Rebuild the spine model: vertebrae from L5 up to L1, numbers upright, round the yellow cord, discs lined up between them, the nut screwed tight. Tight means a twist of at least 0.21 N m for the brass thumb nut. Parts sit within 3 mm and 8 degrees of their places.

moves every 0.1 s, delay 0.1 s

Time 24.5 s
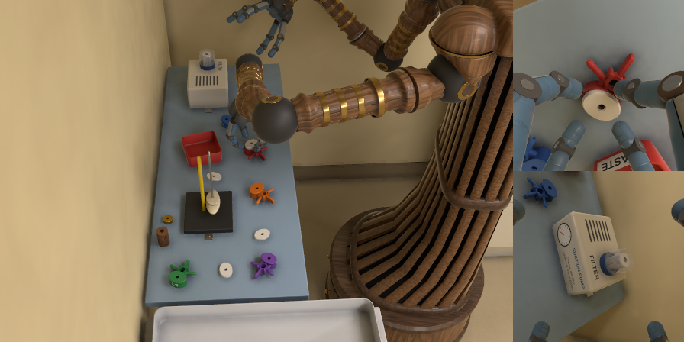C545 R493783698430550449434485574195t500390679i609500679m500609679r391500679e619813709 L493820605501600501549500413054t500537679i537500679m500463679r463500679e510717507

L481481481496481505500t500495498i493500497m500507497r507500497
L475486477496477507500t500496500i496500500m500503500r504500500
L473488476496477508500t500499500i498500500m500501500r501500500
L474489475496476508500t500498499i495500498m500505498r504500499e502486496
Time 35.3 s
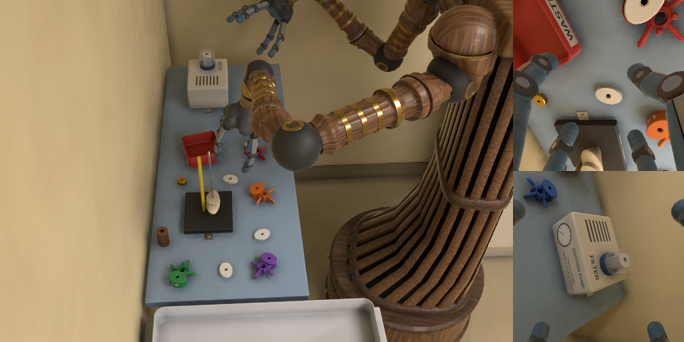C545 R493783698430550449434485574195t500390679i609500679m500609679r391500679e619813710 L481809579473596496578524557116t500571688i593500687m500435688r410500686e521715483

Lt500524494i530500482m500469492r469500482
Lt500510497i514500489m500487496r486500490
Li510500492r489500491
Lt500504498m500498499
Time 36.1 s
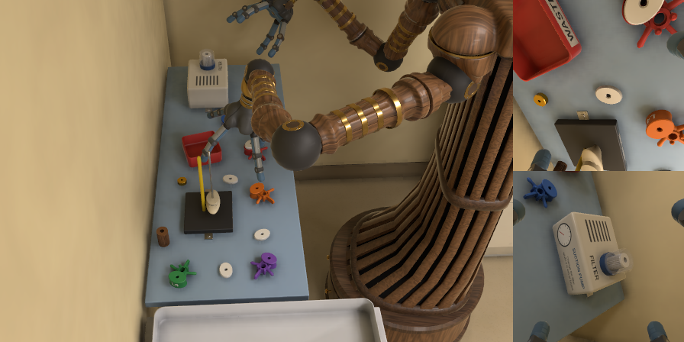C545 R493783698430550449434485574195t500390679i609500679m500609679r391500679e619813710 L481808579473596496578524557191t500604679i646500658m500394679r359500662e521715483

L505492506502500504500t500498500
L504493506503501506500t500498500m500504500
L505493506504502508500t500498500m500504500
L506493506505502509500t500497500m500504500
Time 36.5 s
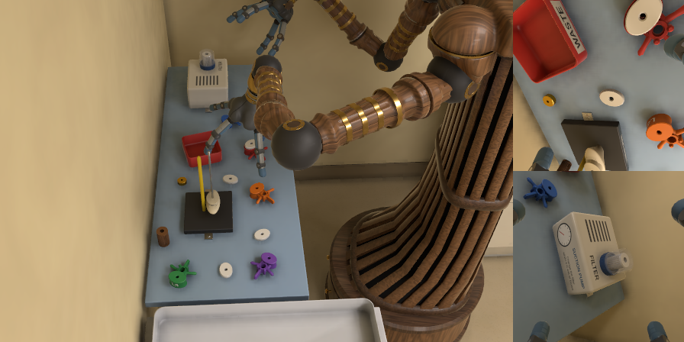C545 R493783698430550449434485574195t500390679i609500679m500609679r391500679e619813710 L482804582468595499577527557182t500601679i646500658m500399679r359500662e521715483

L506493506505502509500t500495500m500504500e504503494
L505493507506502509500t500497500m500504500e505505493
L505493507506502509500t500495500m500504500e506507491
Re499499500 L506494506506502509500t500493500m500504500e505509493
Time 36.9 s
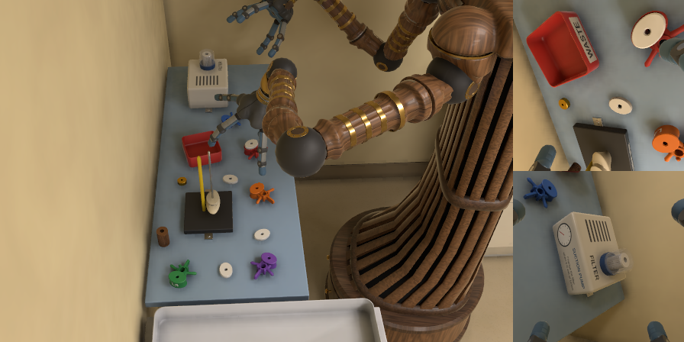C545 R493783698430550449434484574195t500390679i609500679m500609679r391500679e619813710 L484801586454588509575534558171t500596679i646500658m500405679r359500662e523716479

L506495507505502508500t500496500m500504500
L505495507505502507500t500494500m500504500
L505495507505502507500t500497500m500506500
L506496508505502506500t500493500m500504500
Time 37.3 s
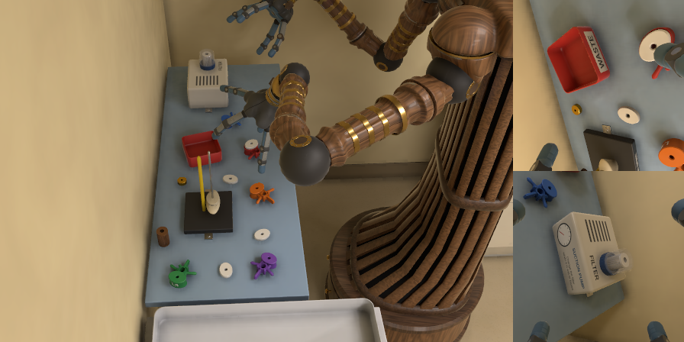C545 R493783698430550449434484574195t500390679i609500679m500609679r391500679e619813710 L485799590444581517572538558158t500588679i646500658m500410679r359500662e525720476

L506496508505502505500t500497500m500506500
L506496508505502504500t500494500e503507497
L505496508504502502500t500498500m500504500
L505498509503502501500t500494500m500504500
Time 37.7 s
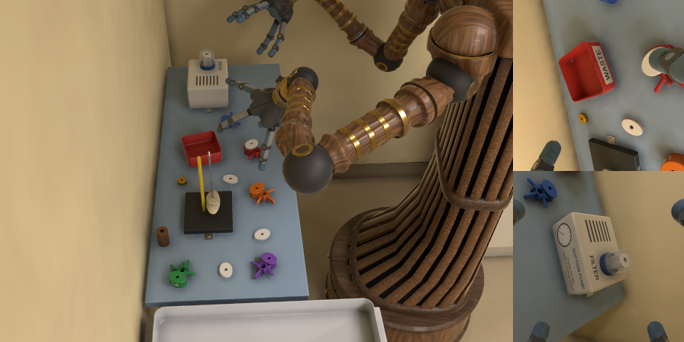C545 R493783698430550449434484574195t500390679i609500679m500609679r391500679e619813710 L487797593440576523571538559148t500583679i646500658m500416679r359500662e527725475

L505500509503502499500t500497500m500504500
L505501509503503498500t500494500m500504500
L505502508502503496500t500497500m500507500
L505503507501502495500t500494500m500504500
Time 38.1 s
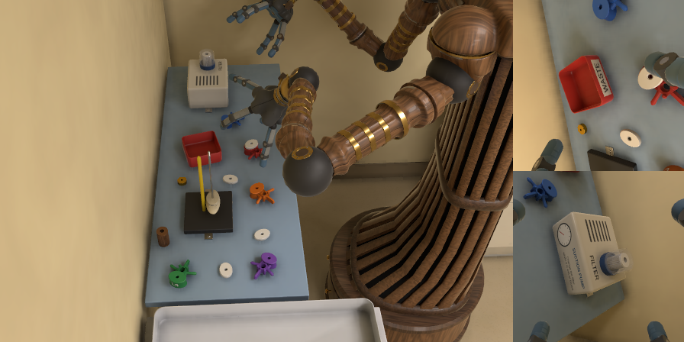C545 R493783698430550449434485574195t500390679i609500679m500609679r391500679e619813710 L489797598442576529574534558136t500577679i646500658m500420679r359500662e527727475

L504504507500502494500t500498500m500505500e495494506
L503506507499502492500t500496500m500505500e494493506
L502507506499502491500t500497500e494492508
L502508504498502490500t500496500m500505500
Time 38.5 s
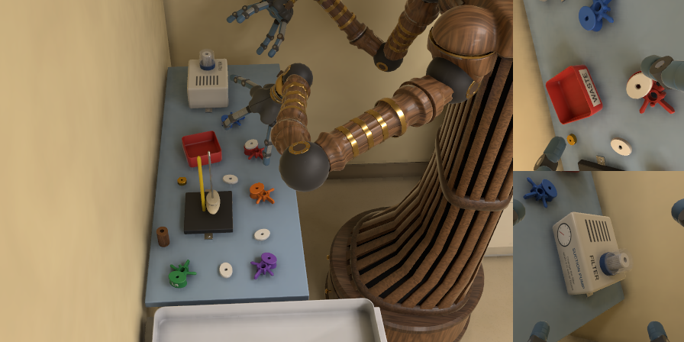C545 R493783698430550449434484574195t500390679i609500679m500609679r391500679e619813710 L491800602452582530579526555126t500572679i646500658m500427679r359500662e525725477

L502508503497503489500t500495500m500505500
L501509503497502488500t500495500m500505500
L501509503497502487500t500495500m500505500
L501509503496502487500t500495500m500505500
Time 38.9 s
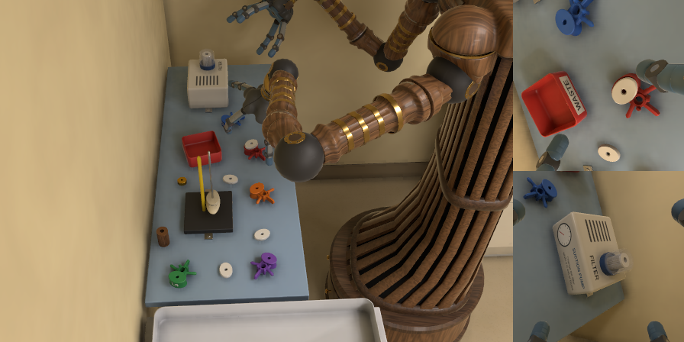C545 R493783698430550449434484574195t500390679i609500679m500609679r391500679e619813710 L492805603467590528584515552114t500567679i646500658m500432679r359500662e522722481

L500509502496502486500t500495500m500505500e491493514
L500509501496503486500t500495500m500505500e491493515
L500508501496503486500t500495500m500505500e491498517
L500509501496502487500t500495500m500505500e492505516
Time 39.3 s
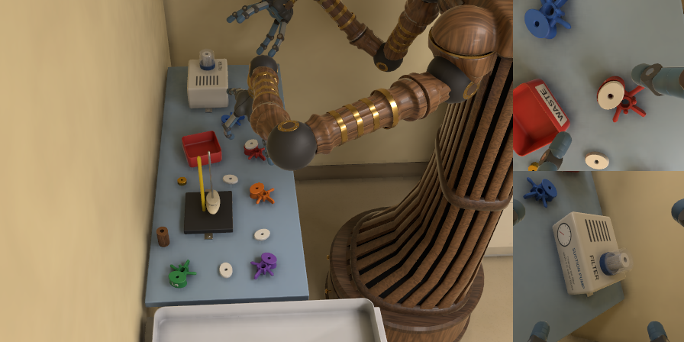C545 R493783698430550449434484574195t500390679i609500679m500609679r391500679e619813710 L492809604488597523588500548102t500560679i646500658m500438679r359500662e519719487

L500510501496502488500t500495500m500505500
L500510500497502490500t500495500m500506500
L500509500497501492500t500495500m500506500
L500510500498500495500t500495500m500506500
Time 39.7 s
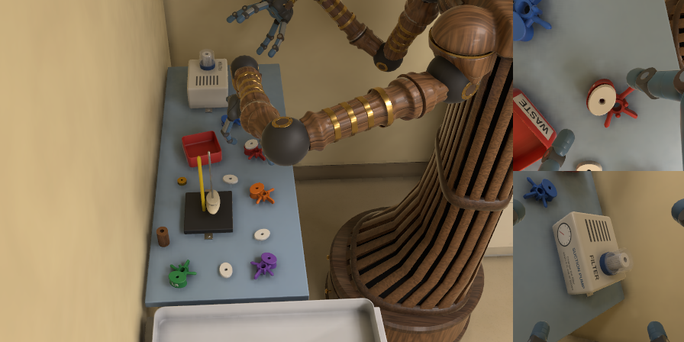C545 R493783698430550449434485574195t500390679i609500679m500609679r391500679e619813710 L492814604506598518588487546090t500554679i646500658m500444679r359500662e516722493

L501510500499500498500t500499500m500502500
Lt500496499i498500502m500506498r496500497
L501501499500500500500t500499500i501500500m500503500r495500495
Lt500497499i499500501m500504499r496500496
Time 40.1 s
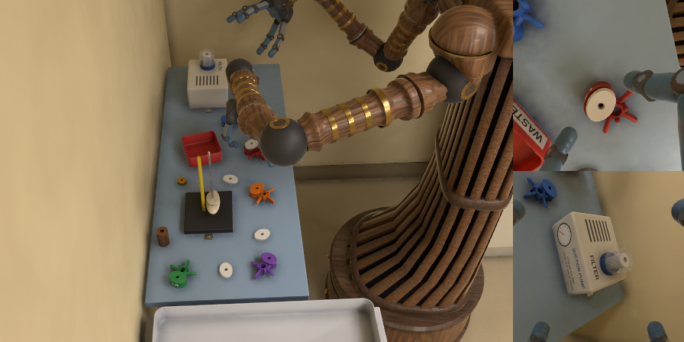C545 R493783698430550449434485574195t500390679i609500679m500609679r391500679e619813710 L493817605509598516587484546079t500549679i645500658m500450678r358500661e515725496

Lt500495499i496500503m500507499r502500502
Lt500498500i500500499m500502500r498500499
L501502498i503500498m500502500r499500500
L502505498501499500500t500496499i503500498m500506499r502500502
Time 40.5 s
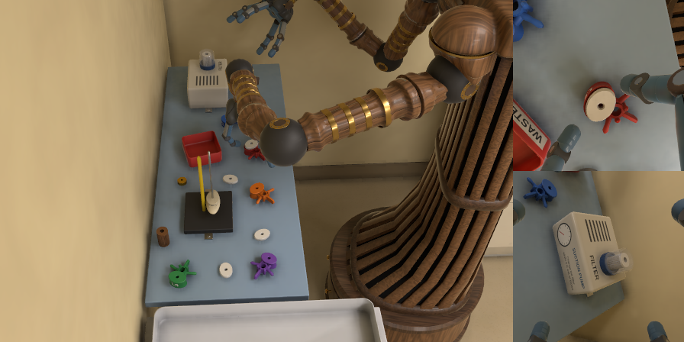C545 R493783698430550449434485574195t500390679i609500679m500609679r391500679e619813710 L493817605509598516587484546072t500546678i640500663m500455678r355500659e515725496

L502506498501498500500t500501501i505500495m500499501r499500499
L502507497500498501500t500498500i501500499m500503500r500501500e500503501
L501510498500498501500t500500501i503500497m500500501r498500498e500503501
L501513499i501500499
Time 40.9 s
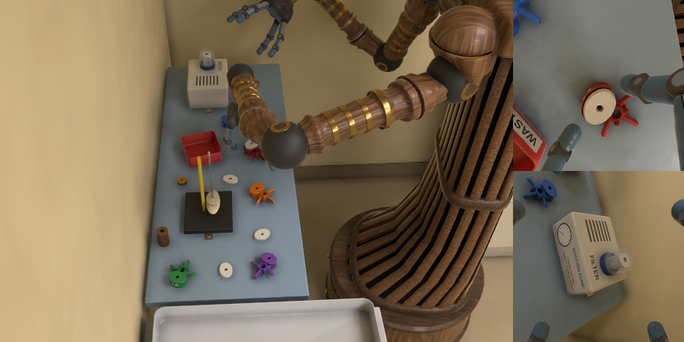C545 R493783698430550449434485574195t500390679i609500679m500609679r391500679e619813710 L493821604508598517586484548068t500545679i644500659m500457678r356500659e515726495

L502514499t500496499i499500501m500505499r501500501
L501513498t500499500i501500500m500501500r499500499
L501507499t500497499i499500501m500504499r501500501
Lt500500501i501500499m500498501r499500499
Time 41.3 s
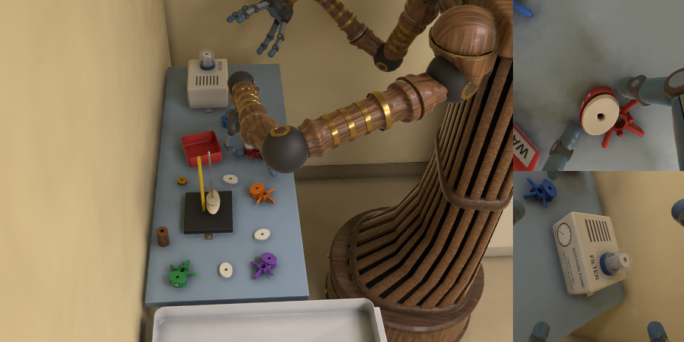C545 R493783698430550449434485574195t500390679i609500679m500609679r391500679e619813710 L493827604508598517586484549063t500543678i646500658m500460678r355500658e516730495

Lt500498500i499500500m500502500r501500500
L501499499t500499501i503500497m500501501r499500499
Lt500494500m500507500
Lt500489500m500511500
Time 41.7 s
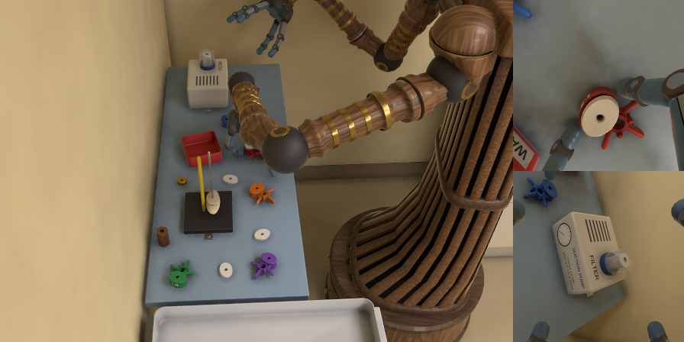C545 R493783698430550449434485574195t500390679i609500679m500609679r391500679e619813710 L493827604508598517586484549060t500541679i642500661m500461679r355500658e516730495

Lt500488500m500512500
Lt500488500m500512500
Lt500498498i503500497m500504497r501500501
Lt500496496i500500499m500509494r506500505
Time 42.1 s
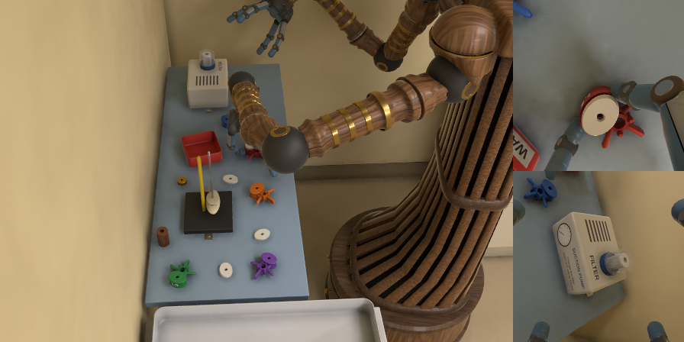C545 R493783698430550449434484574195t500390679i609500679m500609679r391500679e619813710 L493826604508598517586484549046t500533681i642500661m500467681r354500657e516730495

Lt500493494i496500504m500513492r507500506
Li493500505m500512495r508500506
Lt500491496i493500505r508500506
Li492500506r508500506
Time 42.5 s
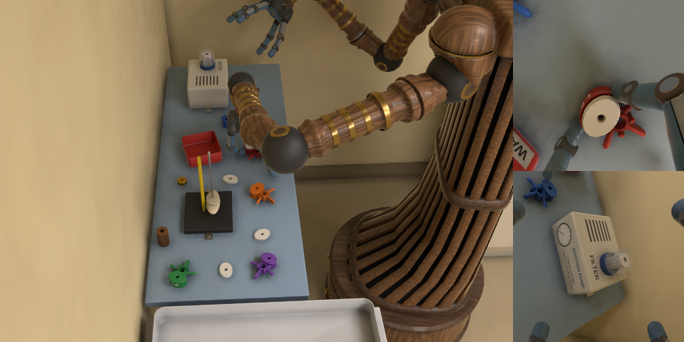C545 R493783698430550449434485574195t500390679i609500679m500609679r391500679e619813710 L493827604508598517586484549046t500533678i635500666m500468679r362500664e516730495

Li492500505m501512495r508500505
Lt500492497r508500505
L501498499i497500502r508500505
L501490499i495500503r508500505
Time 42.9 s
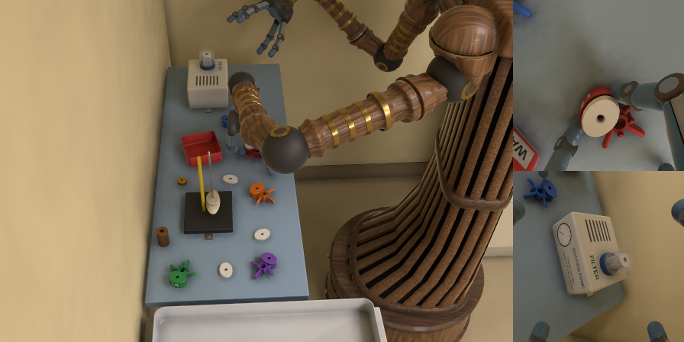C545 R493783698430550449434485574195t500390679i609500679m500609679r391500679e619813710 L493827604508598517586484549045t500533678i626500672m500468679r372500670e516730495

L500480498500501500500r509500505e499488498
L498470492500505501500i498500501m500513494e500481494
L495462486499512502500i499500500r505500502e501477492
L493460481499521503500e502473491
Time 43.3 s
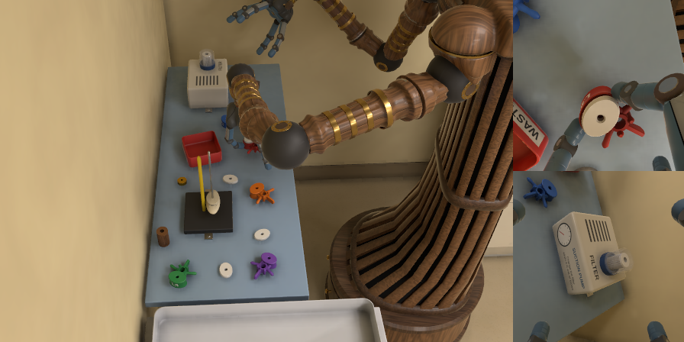C545 R493783698430550449434485574195t500390679i609500679m500609679r391500679e619813710 L492817601508598517589486544045t500533678i623500674m500468679r381500676e516725493

L492462478498527503500i498500501r503500501
L491465477497530503500i496500502
L491466477498531503500
L491467475498531502500e504477494
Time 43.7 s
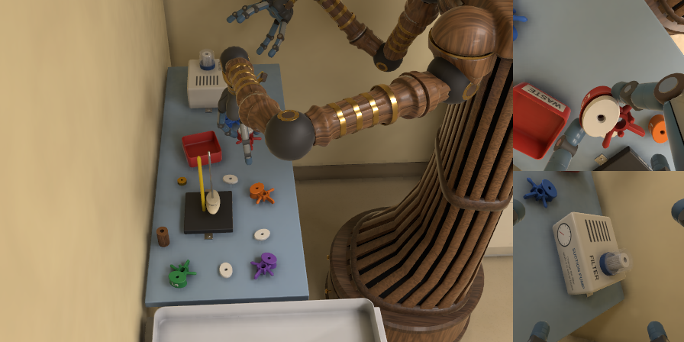C545 R493783698430550449434485574195t500390679i609500679m500609679r391500679e619813710 L488801592508599510600492504045t500533678i620500675m500468679r384500677e518713489

L490468475497531502500
L490468475497532502500
L490469474497532501500i498500500
L489470473497531500500e505484494
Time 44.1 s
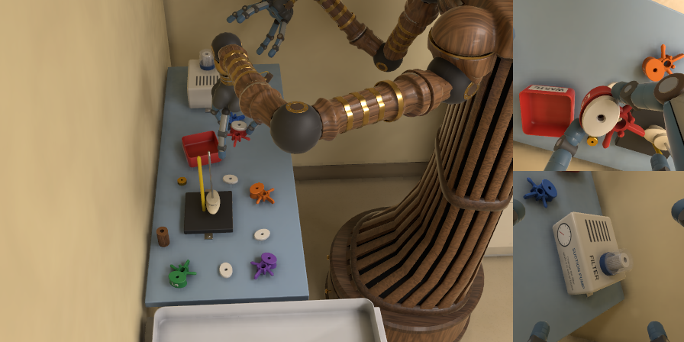C545 R493783698430550449434485574195t500390679i609500679m500609679r391500679e619813710 L484786581508600503590494456045t500533678i619500676m500468679r384500677e520704484

L489471472497531499500i498500501e505483495
L489471471497531499500e505486495
L490473471497531499500e505487496
L489474470497531498500e505488496
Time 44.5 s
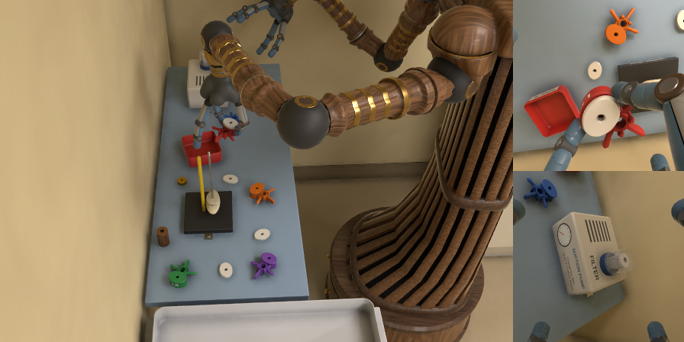C545 R493783698430550449434484574195t500390679i609500679m500609679r391500679e619813710 L479774568509600496559491420045t500533678i616500677m500468679r384500677e524697481

L488476469497531497500e505492495
L487477468497530497500e505492495
L487480466497530497500e505492495
L486484463498527497500e506495493
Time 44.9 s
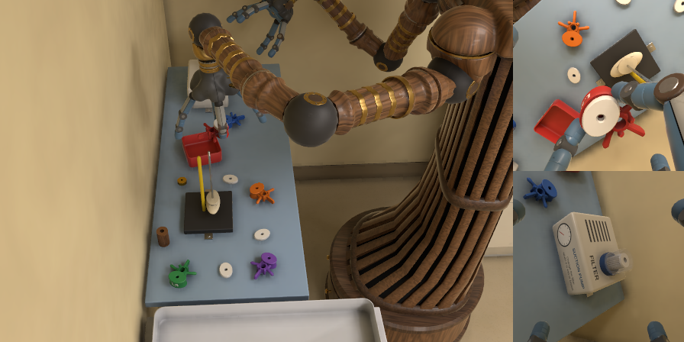C545 R493783698430550449434484574195t500390679i609500679m500609679r391500679e619813710 L473763554509599488515487402045t500533678i616500677m500468679r384500677e527692477

L486489462498523497500e506497493
L489496468498514498500e505499494
L492502477499506499500
L496502488499502500500
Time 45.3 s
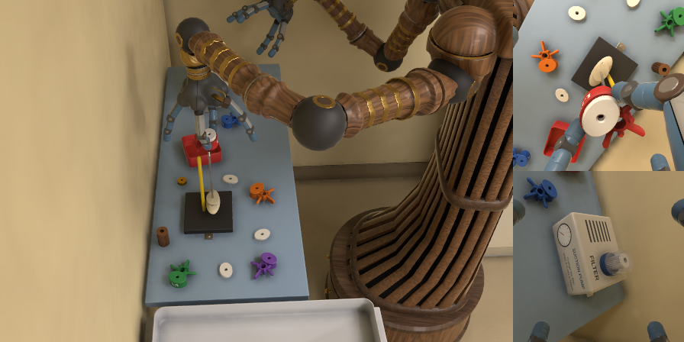C545 R493783698430550449434484574195t500390679i609500679m500609679r391500679e619813710 L467760539509598484485485402045t500533678i616500677m500468679r384500677e531691473

L500501497
hold
hold
hold
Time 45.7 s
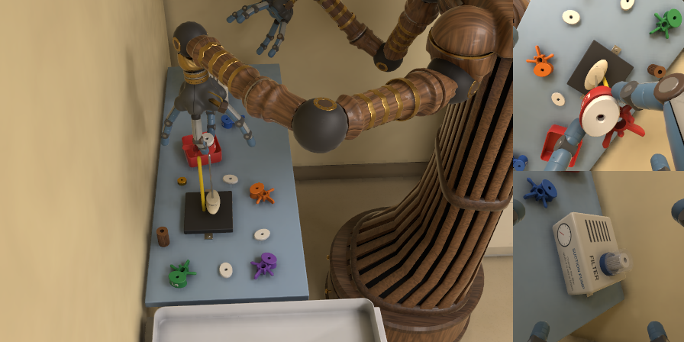C545 R493783698430550449434484574195t500390679i609500679m500609679r391500679e619813710 L466761537509598483484485402045t500533678i616500677m500468679r384500677e531691472

L501499500
L501500500500500503500
L502503501500501507500
L503507501500501507500
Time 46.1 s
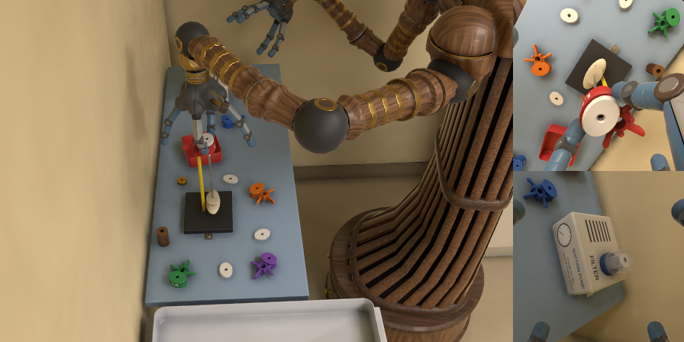C545 R492783698430550449434485574195t500390679i609500679m500609679r391500679e619813710 L466761537506598483485484402045t500533678i616500677m500468679r384500677e532691471

L503509500
L501510500500500501500
L500512500
L501514500e497506502
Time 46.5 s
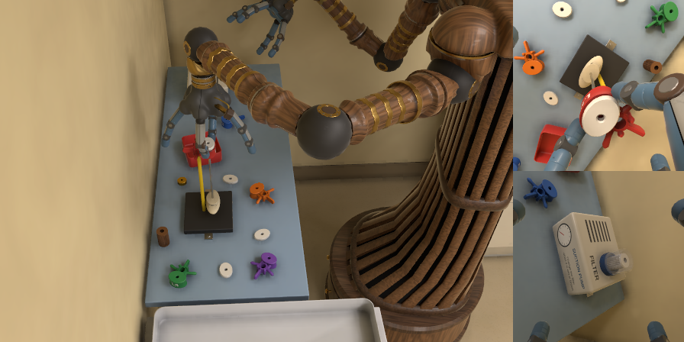C545 R493783698430550449434484574195t500390679i609500679m500609679r391500679e619813710 L466766537501598483485483403045t500533678i616500677m500468679r384500677e533693469

L501516500e497506502
L502516500500501503500
L503515500501501507500
L504514499502502513500
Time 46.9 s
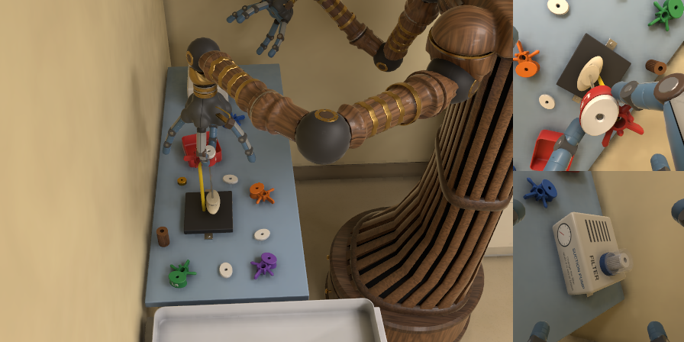C545 R493783698430550449434484574195t500390679i609500679m500609679r391500679e619813710 L466773537498598482485482403045t500533679i616500677m500468679r384500677e533696468

L504514498503503518500
L505513498504504521500
L505513499504504523500e526513474
L504514499504504523500
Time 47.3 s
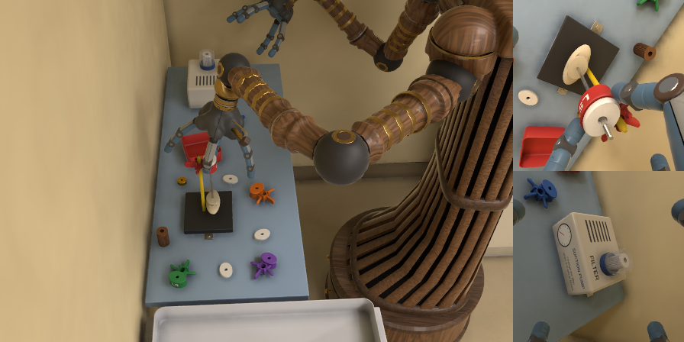C545 R493783698430550449434484574195t500390679i609500679m500609679r391500679e619813710 L467779537470595488485482403045t500533678i616500677m501468679r384500677e541701459

L504515499504504522500
L504516499504504519500m498513495
L503518499503503514500
L502522500501501509500
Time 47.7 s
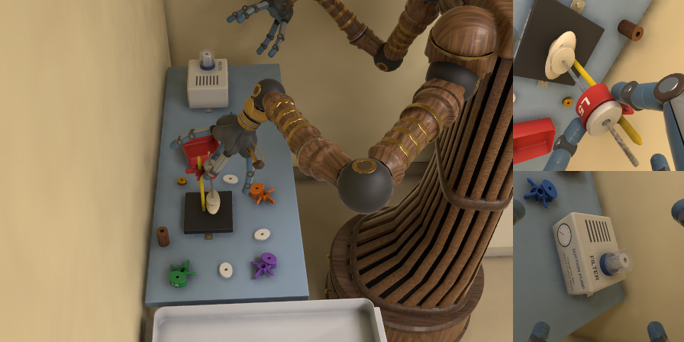C545 R493783698430550449434484574195t500390679i609500679m500609679r391500679e619813710 L467786537443582495484483403045t500533678i616500677m501468679r384500677e553711449

L501526500
L501529500
L501529500
L501528500e498517503
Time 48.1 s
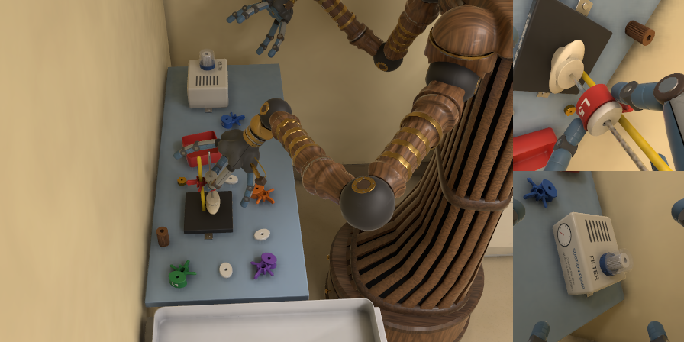C545 R493783698430550449434485574195t500390679i609500679m500609679r391500679e619813710 L467798537439579495485483403045t500533678i616500677m500468679r384500677e555722448

L501524500
L501519500
L501514500
L501508500t500496499m499506498
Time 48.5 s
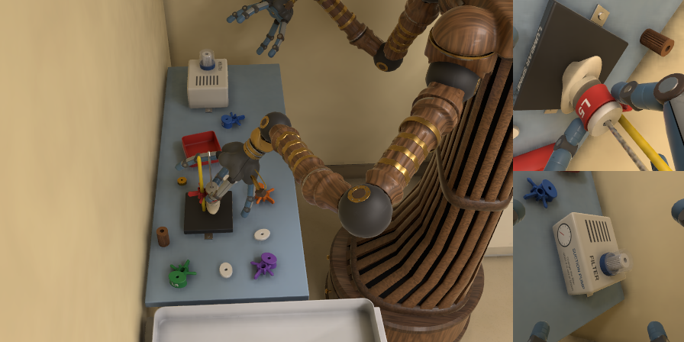C545 R493783698430550449434484574195t500390679i609500679m500609679r391500679e619813710 L467809537439579495485483403045t500533678i616500677m500468679r384500677e555729449

L501503500t500499500m501500500
Lt500501500m500499500
Lt500501499m501498500
Lt500502499m500498500
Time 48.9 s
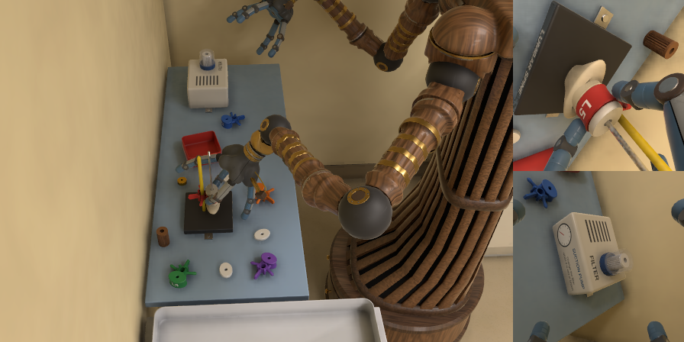C545 R493783698430550449434484574195t500390679i609500679m500609679r391500679e619813710 L467810537439579495485483403048t500535679i616500677m500466679r384500677e555730449

Lt500502500m500497500
Lt500506500i512500493m500493500r487500494
Lt500504500i517500491m500494500r480500489
Lt500503500i517500490m500496500r481500488
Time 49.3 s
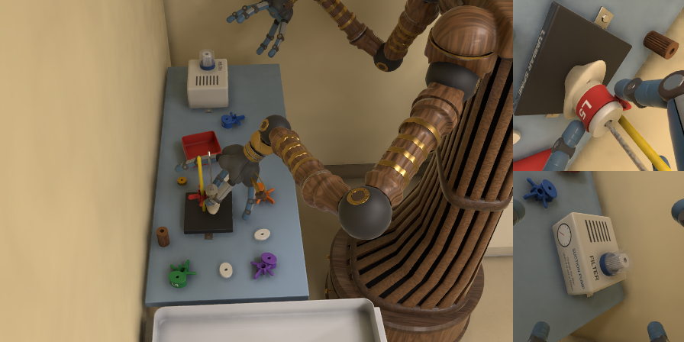C545 R493783698430550449434484574195t500390679i609500679m500609679r391500679e619813710 L467810537439579495485483403058t500539679i622500674m500462679r377500674e555730449

Li516500489r485500490
Li512500491r488500491
Li510500492r492500493
Li506500495r496500496
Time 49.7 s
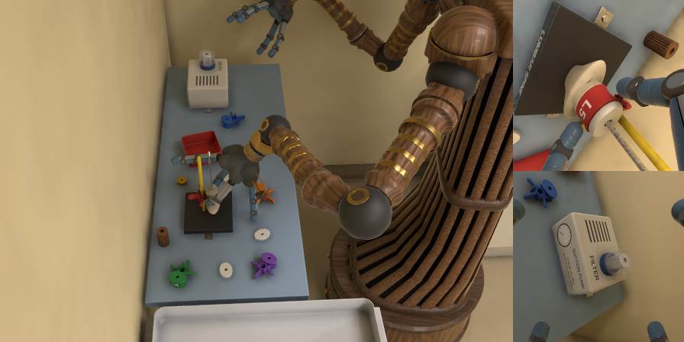C545 R493783698430550449434484574195t500390679i609500679m500609679r391500679e619813710 L467810537439579495485483403061t500540679i642500661m500459679r357500660e555730449

Lr498500498
Lr495500496
hold
Lr497500497
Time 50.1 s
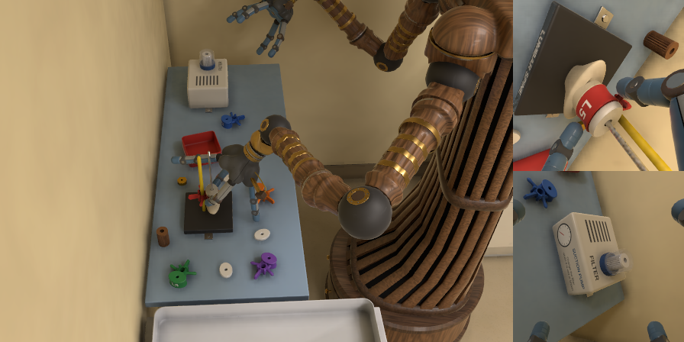C545 R493783698430550449434484574195t500390679i609500679m500609679r391500679e619813710 L467810537439579495485483403061t500540679i645500658m500459679r357500660e555730449

hold
hold
L501498501
hold
hold
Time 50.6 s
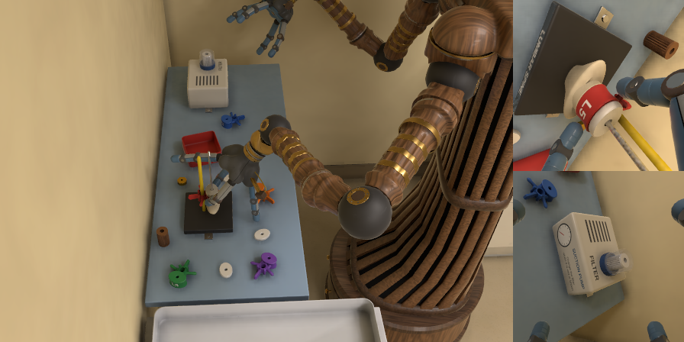C545 R493783698430550449434484574195t500390679i609500679m500609679r391500679e619813710 L467810537439579495485483403061t500540679i646500658m500459679r354500657e555730449

hold
L502487500
L502474500
L503467500
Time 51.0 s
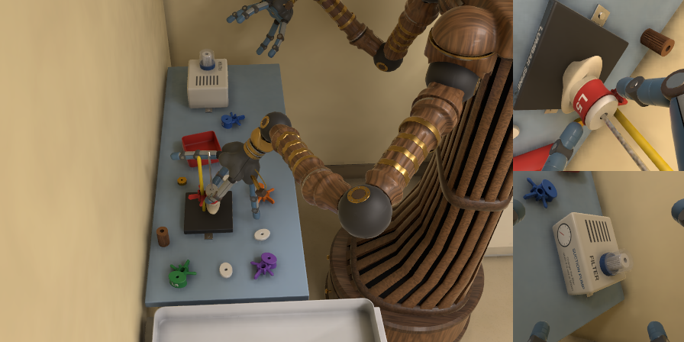C545 R493783698430550449434484574195t500390679i609500679m500609679r391500679e619813710 L467808537439579495485483403061t500540679i646500658m500459679r354500657e555729449

L503464500e498475499
L503463500e499473498
L505464500e501476498
Re499499501 L514465501e505478496
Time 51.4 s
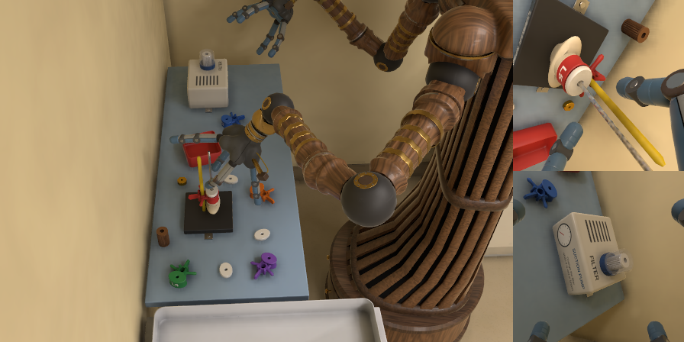C545 R493783698430550449434484574195t500390679i609500679m500609679r391500679e619813710 L469791537438579495485483403061t500540679i646500658m500459679r354500657e555718447

L523468502e507480495
L524479504501499500500e506490496
L519490506503497500500e501498500
L515503508507492500500
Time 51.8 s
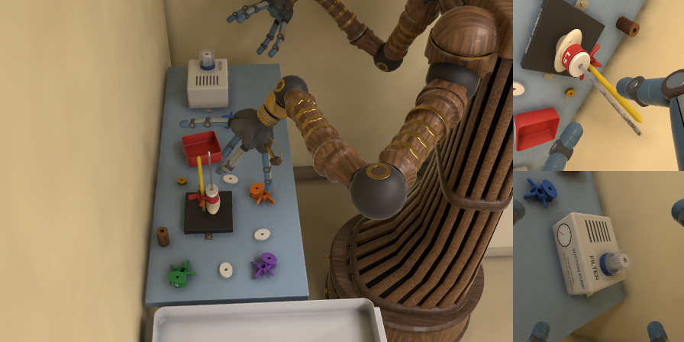C545 R493783698430550449434484574195t500390679i609500679m500609679r391500679e619813710 L476779538438579496486483402061t500540679i646500658m500459679r354500657e558710445

L513510510512486500500
L512514511518479499500
L512513510521475499500
L512513509521474498500
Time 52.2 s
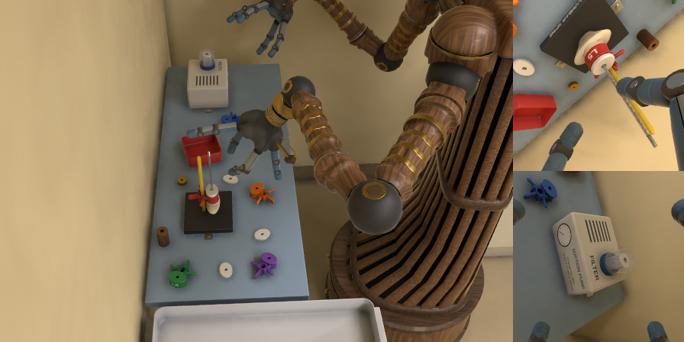C545 R492783698430550449434485574195t500390679i609500679m500609679r391500679e619813710 L483784543440580498512506401061t500540679i646500658m500459679r354500657e558722445

L512513510521474498500
L511514510521474497500e505547511
L510514509521474495500e506545513
L509514508520473492500e504543515
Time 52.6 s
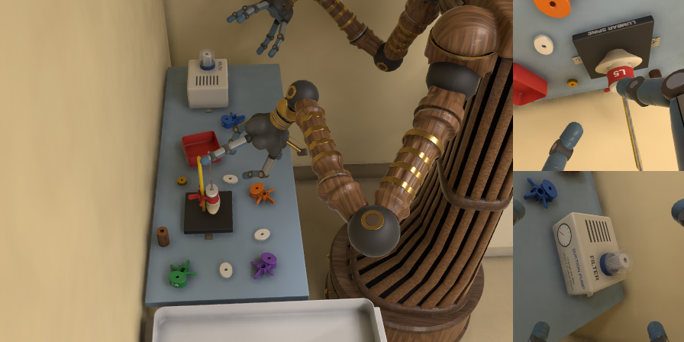C545 R493783698430550449434484574195t500390679i609500679m500609679r391500679e619813710 L487790547444583501550535421061t500540679i646500658m500459679r354500657e561745449

L509514508519473491500
L508514508517473489500
L508514508515473487500
L508515508513473485500e491517517
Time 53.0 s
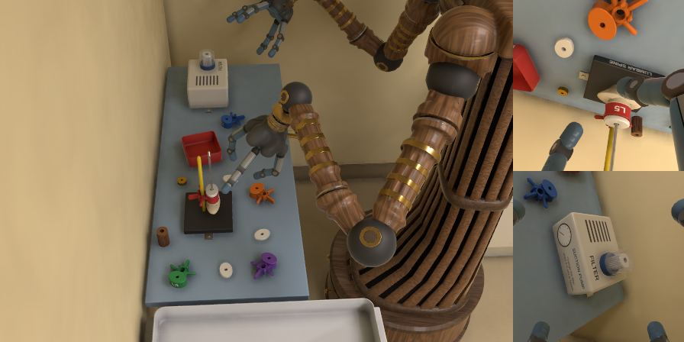C545 R493783698430550449434484574195t500390679i609500679m500609679r391500679e619813710 L491796550454589504579543456062t500540679i646500658m500459679r354500657e564764456

L506515507512473484500e485492505
L505514505510473483500e482484502
L505514504508473481500e481484504
L505514505506473481500e480483505
